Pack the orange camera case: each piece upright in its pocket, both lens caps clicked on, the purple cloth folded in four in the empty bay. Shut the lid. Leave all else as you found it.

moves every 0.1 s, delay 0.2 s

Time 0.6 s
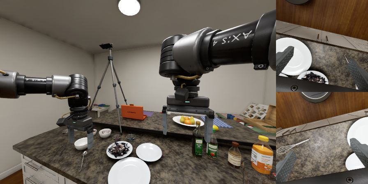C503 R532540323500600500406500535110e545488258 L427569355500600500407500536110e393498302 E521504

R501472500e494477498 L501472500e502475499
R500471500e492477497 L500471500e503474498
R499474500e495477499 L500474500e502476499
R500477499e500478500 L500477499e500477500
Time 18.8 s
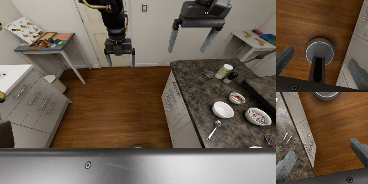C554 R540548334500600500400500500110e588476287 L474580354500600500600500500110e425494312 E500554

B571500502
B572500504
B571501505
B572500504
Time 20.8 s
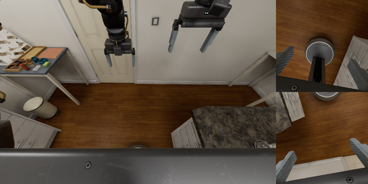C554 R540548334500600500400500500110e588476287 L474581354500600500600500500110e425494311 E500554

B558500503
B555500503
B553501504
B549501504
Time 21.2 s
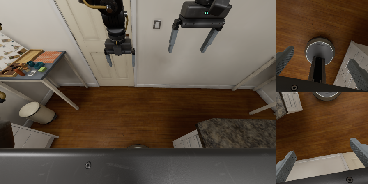C554 R540548334500600500400500500110e588476287 L474581354500600500600500500110e425494312 E500554

B548500502
B544500500
B542500502
B539500502
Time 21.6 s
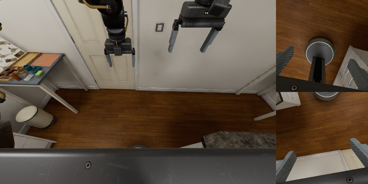C554 R540548334500600500400500500110e588476288 L474581354500600500600500500110e426494312 E500554

B536500502
B532500502
B529500502
B526500501
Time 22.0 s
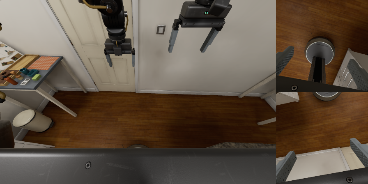C554 R540548334500600500400500500110e587476288 L474581353500600500600500500110e425494313 E500554

B522500501
B519500501
B515500501
B512500501
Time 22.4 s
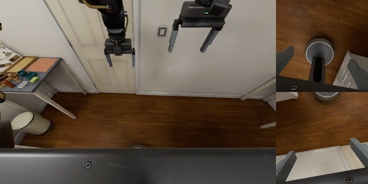C554 R540548334500600500400500500110e588476289 L474581354500600500600500500110e425494314 E500554

B509500501
B505500500
B502500499
B503500496
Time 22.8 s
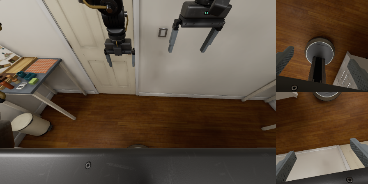C554 R540548334500600500400500500110e588476290 L474581354500600500600500500110e425494314 E500554

B508500492
B513500487
B518500482
B524500477
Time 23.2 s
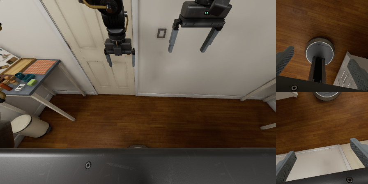C553 R540548334500600500400500500110e587476292 L474580354500600500600500500110e425495315 E500554

L501501503 B529499472
B533499467
R502500500 L502500500 B537499464
B541499461
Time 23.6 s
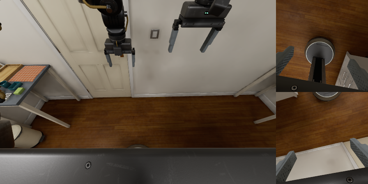C554 R540548334500600500400500500110e587476290 L474581354500600500600500500110e424494312 E500554

B545498455
L501501502 B549498451
B554498448
R502501502 B556497446
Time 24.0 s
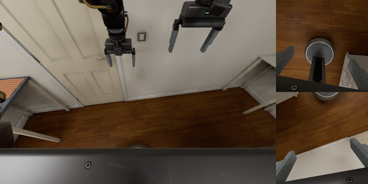C553 R540548334500600500400500500110e587476290 L474580354500600500600500500110e424494311 E500554

B559497442
B563497440
B565496439
B566496434
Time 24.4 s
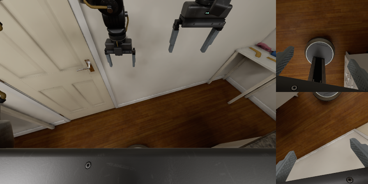C554 R540548334500600500400500500110e587476289 L474581354500600500600500500110e424495310 E500554

B567496435
B569496435
B571495432
B571495431
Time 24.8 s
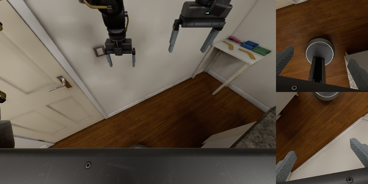C554 R540548333500600500400500500110e587476289 L474581354500600500600500500110e424494309 E500554

B572495432
B571495433
R502500499 B571495432
B569495434
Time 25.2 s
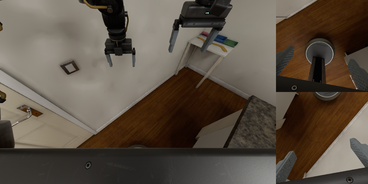C554 R540548333500600500400500500110e586476289 L474581354500600500600500500110e424494309 E500554

B568495436
B567495436
B565496439
B563496442
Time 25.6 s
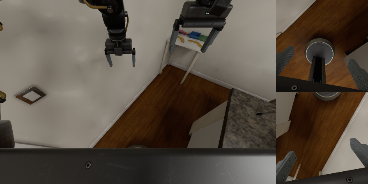C554 R540548333500600500400500500110e587476289 L474581354500600500600500500110e424495309 E500554

B560496443
B557496445
B555497449
R501499498 B551497453
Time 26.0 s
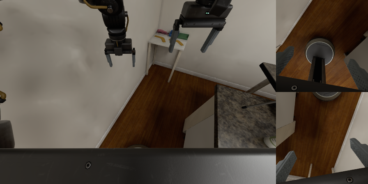C554 R540548333500600500400500500110e587476288 L474581354500600500600500500110e424494310 E500554

B546497456
B543497460
B538498467
B534498471
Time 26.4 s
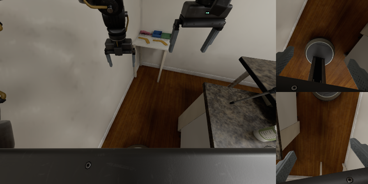C554 R540548333500600500400500500110e587476289 L474581354500600500600500500110e424494311 E500554

B530499475
R499499498 L499499498 B525499481
B520499485
R498499498 L498499498 B515499488
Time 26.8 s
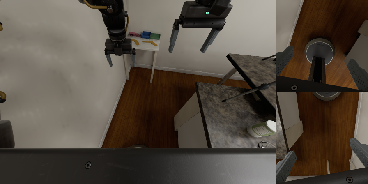C554 R540548333500600500400500500110e587476289 L474581354500600500600500500110e425494313 E500554

B510499493
B505499496
B503499497
B507499496
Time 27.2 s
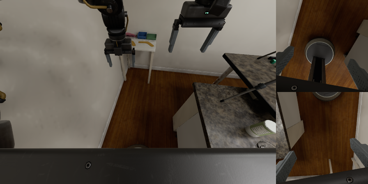C554 R540548333500600500400500500110e587476290 L474581354500600500600500500110e425494314 E500554

B514499494
R501501503 B521499494
B528499496
B535500496
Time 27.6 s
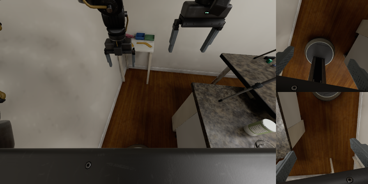C553 R540547334500600501400500500110e588476291 L474580354500600500600500500110e425495315 E500554

B541500496
B546500493
B550500490
B555500488
